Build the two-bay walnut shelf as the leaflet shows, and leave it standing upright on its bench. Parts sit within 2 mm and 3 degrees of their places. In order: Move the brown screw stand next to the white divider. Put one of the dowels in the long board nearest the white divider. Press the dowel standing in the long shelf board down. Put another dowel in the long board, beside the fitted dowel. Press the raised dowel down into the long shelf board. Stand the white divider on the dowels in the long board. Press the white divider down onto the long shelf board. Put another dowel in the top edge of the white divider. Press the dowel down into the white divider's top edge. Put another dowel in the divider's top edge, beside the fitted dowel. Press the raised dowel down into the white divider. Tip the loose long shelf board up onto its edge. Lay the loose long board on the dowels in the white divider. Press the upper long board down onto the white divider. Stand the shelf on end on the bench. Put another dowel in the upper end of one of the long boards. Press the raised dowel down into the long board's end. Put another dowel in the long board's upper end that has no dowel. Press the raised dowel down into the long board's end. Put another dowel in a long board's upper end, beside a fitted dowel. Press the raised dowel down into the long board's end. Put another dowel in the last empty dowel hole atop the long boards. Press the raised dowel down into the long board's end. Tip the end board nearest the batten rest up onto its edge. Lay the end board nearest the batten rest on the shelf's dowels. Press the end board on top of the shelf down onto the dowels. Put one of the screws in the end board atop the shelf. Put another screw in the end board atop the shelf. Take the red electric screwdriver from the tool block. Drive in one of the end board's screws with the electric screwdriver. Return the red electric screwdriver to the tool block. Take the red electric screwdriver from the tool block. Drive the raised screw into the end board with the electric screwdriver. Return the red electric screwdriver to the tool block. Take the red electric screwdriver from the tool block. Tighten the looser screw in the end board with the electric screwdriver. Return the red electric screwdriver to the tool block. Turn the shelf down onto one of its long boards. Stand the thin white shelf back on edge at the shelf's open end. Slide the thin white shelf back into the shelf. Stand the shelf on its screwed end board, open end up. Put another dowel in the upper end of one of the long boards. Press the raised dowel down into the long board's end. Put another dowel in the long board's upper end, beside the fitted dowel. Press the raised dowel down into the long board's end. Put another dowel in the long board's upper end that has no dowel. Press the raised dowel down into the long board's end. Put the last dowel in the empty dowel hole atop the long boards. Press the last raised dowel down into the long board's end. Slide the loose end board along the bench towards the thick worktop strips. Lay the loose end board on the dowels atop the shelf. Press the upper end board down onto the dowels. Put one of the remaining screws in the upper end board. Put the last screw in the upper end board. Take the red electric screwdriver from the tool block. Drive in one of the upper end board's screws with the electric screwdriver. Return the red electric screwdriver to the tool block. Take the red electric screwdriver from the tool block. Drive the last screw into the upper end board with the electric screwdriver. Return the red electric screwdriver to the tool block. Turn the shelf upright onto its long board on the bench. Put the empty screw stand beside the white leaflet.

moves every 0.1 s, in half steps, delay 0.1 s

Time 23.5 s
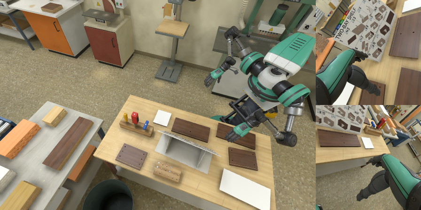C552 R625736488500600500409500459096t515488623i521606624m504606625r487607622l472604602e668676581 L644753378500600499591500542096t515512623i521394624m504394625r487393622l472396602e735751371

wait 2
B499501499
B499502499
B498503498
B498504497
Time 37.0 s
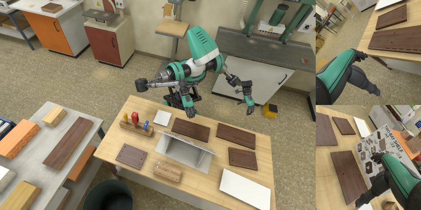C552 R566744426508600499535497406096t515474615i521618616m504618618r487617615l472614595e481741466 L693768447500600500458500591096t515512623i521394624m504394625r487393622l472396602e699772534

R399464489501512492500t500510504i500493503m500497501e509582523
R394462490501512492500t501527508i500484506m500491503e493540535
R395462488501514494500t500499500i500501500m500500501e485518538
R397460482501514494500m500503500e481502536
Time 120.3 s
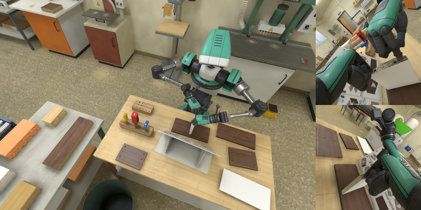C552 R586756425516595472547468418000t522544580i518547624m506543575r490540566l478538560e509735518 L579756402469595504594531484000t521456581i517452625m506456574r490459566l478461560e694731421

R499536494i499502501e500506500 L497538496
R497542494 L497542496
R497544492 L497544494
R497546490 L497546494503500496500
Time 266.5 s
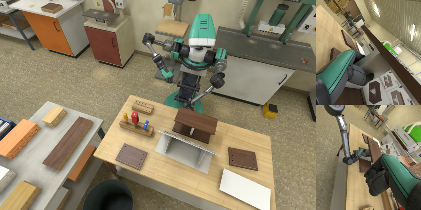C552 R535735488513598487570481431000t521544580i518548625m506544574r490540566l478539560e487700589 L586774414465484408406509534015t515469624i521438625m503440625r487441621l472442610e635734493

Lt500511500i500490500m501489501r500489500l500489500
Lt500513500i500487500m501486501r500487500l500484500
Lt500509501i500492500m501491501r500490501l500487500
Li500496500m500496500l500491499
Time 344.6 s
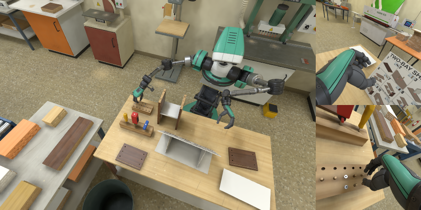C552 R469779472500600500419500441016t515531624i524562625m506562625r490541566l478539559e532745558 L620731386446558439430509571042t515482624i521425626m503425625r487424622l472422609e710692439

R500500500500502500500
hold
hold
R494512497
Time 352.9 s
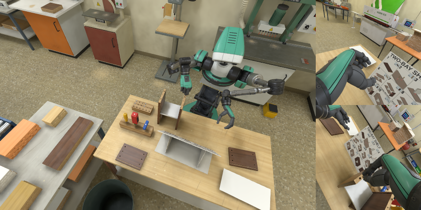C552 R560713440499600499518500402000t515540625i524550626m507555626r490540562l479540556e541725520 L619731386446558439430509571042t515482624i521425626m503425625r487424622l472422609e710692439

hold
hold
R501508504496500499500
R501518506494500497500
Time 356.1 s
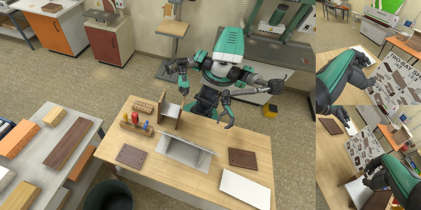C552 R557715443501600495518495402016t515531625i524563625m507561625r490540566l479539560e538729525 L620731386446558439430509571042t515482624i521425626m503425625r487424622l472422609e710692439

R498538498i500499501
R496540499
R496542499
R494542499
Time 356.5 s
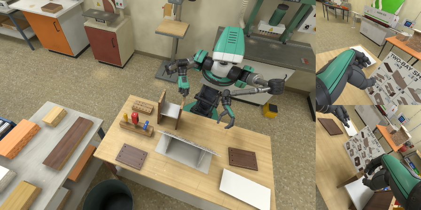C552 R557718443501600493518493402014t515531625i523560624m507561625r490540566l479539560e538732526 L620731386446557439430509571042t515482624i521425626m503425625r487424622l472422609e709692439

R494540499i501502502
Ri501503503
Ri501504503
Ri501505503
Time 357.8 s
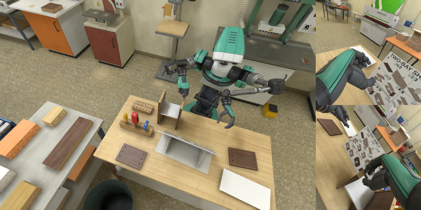C552 R557719443501600492518492402015t515531625i523561625m507561625r490540566l479539560e538733527 L620731387446557439430509571042t515482624i521425626m503425625r487424622l472422609e709692439

R494546497
R495546495
hold
R497546496
hold
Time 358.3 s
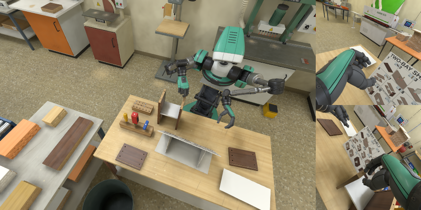C552 R557719443501600492518491402015t515531625i524562625m507561625r490540566l479539560e538733527 L620731387446557439430509571042t515482624i521425626m503425625r487424622l472422609e710692439

hold
R495548495
R495548493
Ri501506503
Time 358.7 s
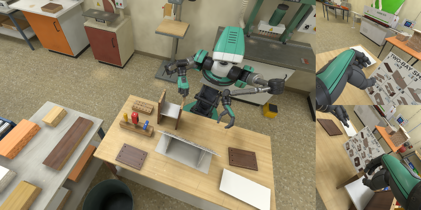C552 R557719443502600492518491402015t515531625i524561625m507561625r490540566l479539560e538733527 L620731387446557439430509571042t515482624i521425626m503425625r487424622l472422609e710692439

R497548496
R496548497
R496550499i501508503
hold
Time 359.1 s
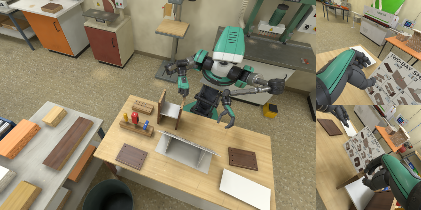C552 R557719443501600491518491402015t515531625i523561625m507561625r490540566l479539560e538733527 L620731387446557439430509571042t515482624i521425626m503425625r487424622l472422609e710692439

R492550497
R493550495
Ri502507503
R495550493
hold
R495550495
Ri502508502
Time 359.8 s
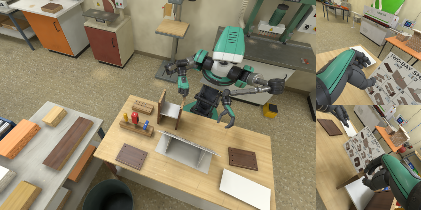C552 R557719443501600491518491402015t515531625i524561626m507561625r490540566l479539560e538733527 L620731387446557439430509571042t515482624i521425626m503425625r487424622l472422609e710692439

R495546495
R497522496
R494494497
R477462505508504503500
R457436519504508503500i501503500
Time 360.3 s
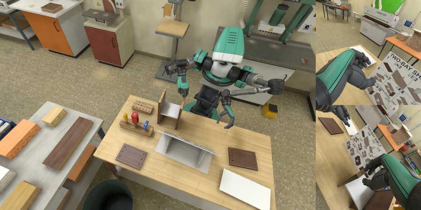C552 R555716443501600496517496402018t515531625i525568628m507561625r490540566l479539560e538730525 L619731386446558439430509571042t515482624i521425626m503425625r487424622l472422609e710692439

R433432533502510500500i499495498
R414448541502514500500i498494498
R399470543502516500500e487474535
R394486540502516500500i499498499e485480540
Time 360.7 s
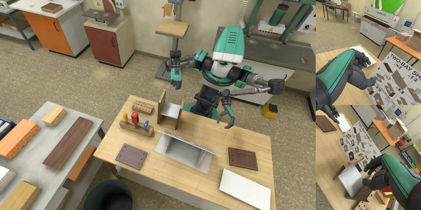C552 R538704452501600497508497400016t515531625i524563626m507561625r490540566l479539560e537721529 L620731386446557439430509571042t515482624i521425626m503425625r487424622l472422609e710691439

R394494542500516500500
R394498542500516502500
R395498545502516502500
R395502545502516500500
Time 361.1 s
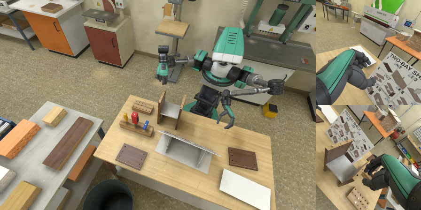C552 R515703461500600498496498400015t515531625i523562625m507561625r490540566l479539560e535718536 L620731386446558439430509571042t515482624i521425626m503425625r487424622l472422609e710692439

R395504545502516500500
R394506542502516502500
R396516541502516502500
R400530539500516502500
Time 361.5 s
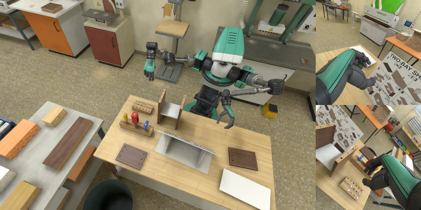C552 R493705470501600499485499401015t515531625i523562625m507561625r490540566l479539560e535714539 L620731386446558439430509571042t515482624i521425626m503425625r487424622l472422609e710692439

R415554535500514500500
R430578529502512500500
R447598521502510502500
R462606515500510502500e481566552
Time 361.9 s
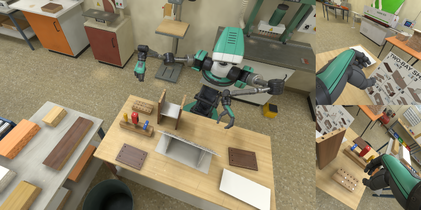C552 R477720477501600499476500403015t515531625i523562625m507561625r490540566l479539560e532721544 L620731386446558439430509571042t515482624i521425626m503425625r487424622l472422609e710692439

R475612509500508500500
R485612508500506500500
R489616505500506500500
R487614504500508500500
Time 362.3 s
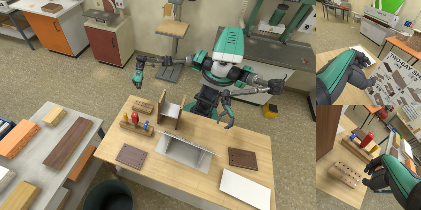C552 R473744479500600500470500404015t515531625i523562625m507561625r490540566l479539560e530734554 L620731386446558439430509571042t515482624i521425626m503425625r487424622l472422609e710692439

R489614505500506500500
R489610505500506500500
R491596505
R496582503500502500500
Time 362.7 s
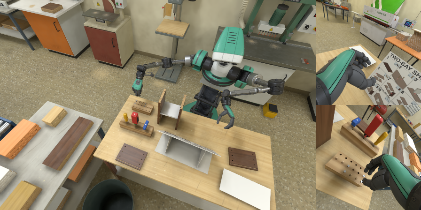C552 R471767479500600500467500406015t515531625i523562625m507561625r490540566l479539560e531743561 L620731386446558439430509571042t515482624i521425626m503425625r487424622l472422609e710692439

R498568502500502500500
R500554500
R500530500
R502510500
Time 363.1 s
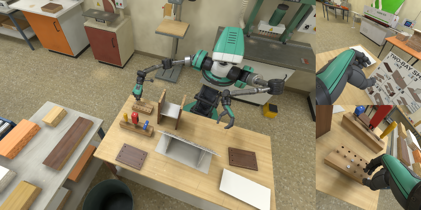C552 R470779480500600500466500406015t515531625i523562625m507561625r490540566l479539560e532747563 L620731386446558439430509571042t515482624i521425626m503425625r487424622l472422609e710692439

hold
hold
R497512494
R495524489
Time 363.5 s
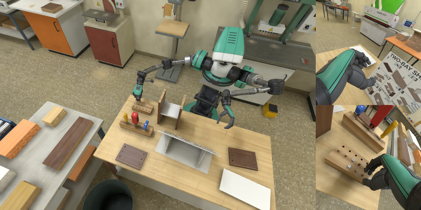C552 R470779479500600500466500406015t515531625i523562625m507561625r490540566l479539560e532747563 L620731386446558439430509571042t515482624i521425626m503425625r487424622l472422609e710692439

R496528487e499502490
R497526492
R498520498
R500518500
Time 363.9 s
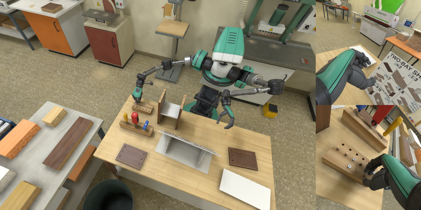C552 R470785477500600500466500406015t515531625i523562625m507561625r490540566l479539560e532748561 L620731386446558439430509571042t515482624i521425626m503425625r487424622l472422609e710692439

R500510500
hold
Rm500501500
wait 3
Ri501500501
R500496500t500504500i501498501m500498501
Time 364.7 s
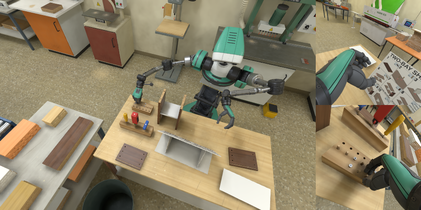C552 R469786477500600500466500406016t515531625i523562625m507562625r490540566l479539560e532748561 L620731386446558439430509571042t515482624i521425626m503425625r487424622l472422609e710692439

Rt500506500i500496500m500495500
Ri500493500m500495500
Rt500506500i500493500m500494500
Rt500505500i500494500m500495500
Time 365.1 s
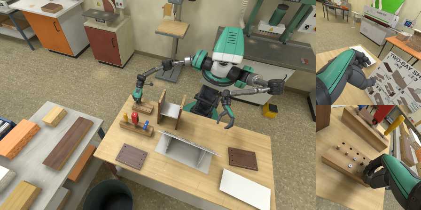C552 R469786477500600500466500406004t515538625i524556626m507557626r490540566l479539560e532748561 L620731386446558439430509571042t515482624i521425626m503425625r487424622l472422609e710692439

Rt500505500i500495500m500494500
Rt500503499i499497499m500499499
Rt500504498m500499498r500500498l500500498
Rr500500497
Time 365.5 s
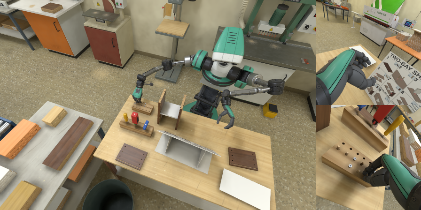C552 R469786477500600500466500406000t515539625i524553626m507554625r490540566l479539559e532748561 L620731386446558439430509571042t515482624i521425626m503425625r487424622l472422609e710692439

Rl500500498
Rt500503499r500501498l500501498
hold
hold
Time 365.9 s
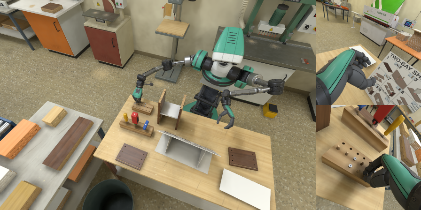C552 R469786477500600500466500406000t515540624i524553626m507554625r490541563l478540556e532748561 L620731386446558439430509571042t515482624i521425626m503425625r487424622l472422609e710692439

hold
hold
hold
hold
